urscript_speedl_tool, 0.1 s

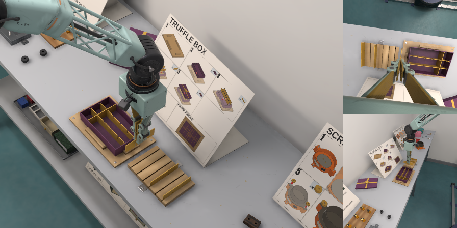R 17 1387 1064, 1 100 -1, -65 1 76, 1. Camera 1491, 6 77 64, 100 -8 0

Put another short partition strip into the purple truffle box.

speedl(in_tool([0.000, 0.233, 0.001, 0.00, 0.00, 0.00]), a=5)
rq_move(255)
